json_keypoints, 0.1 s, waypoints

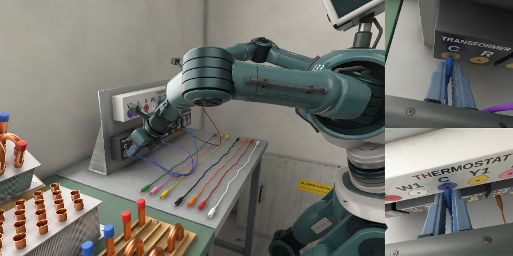R 627 24 1066, 69 1 -72, 1 -100 0, 11. L 622 233 936, 69 -4 -72, -6 -100 -1, 10. Base. Camera 118 815 1253, 42 -86 -30, -89 -45 2
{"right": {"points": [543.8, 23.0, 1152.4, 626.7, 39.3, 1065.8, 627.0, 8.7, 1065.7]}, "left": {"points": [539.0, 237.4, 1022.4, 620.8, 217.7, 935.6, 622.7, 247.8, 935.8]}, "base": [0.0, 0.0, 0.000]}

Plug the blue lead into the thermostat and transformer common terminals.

{"right": {"points": [560.5, 23.9, 1151.3, 644.7, 34.0, 1065.8, 644.7, 14.0, 1065.7]}, "left": {"points": [554.4, 235.6, 1021.8, 637.4, 221.8, 935.7, 638.4, 241.9, 935.7]}, "base": [-0.4, 0.0, 0.000]}
